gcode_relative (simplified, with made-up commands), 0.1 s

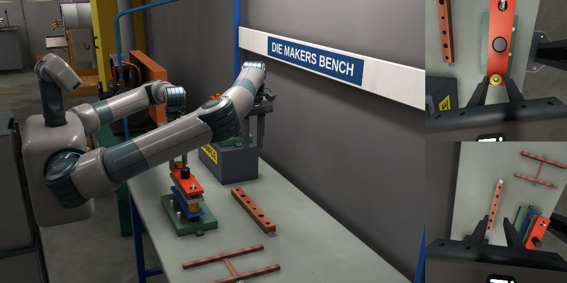R 683 -87 278, 0 -1 -100, -99 -12 0, 43. L 461 97 177, 0 0 -100, -97 -23 0, 44. Base. Camera 90 -1334 832, 31 88 -36, 94 -34 -2

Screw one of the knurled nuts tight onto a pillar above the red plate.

T2 G91 G1 X0.5 Y0.2 Z0.1 A0.0 B0.0 C12.2 S43.6
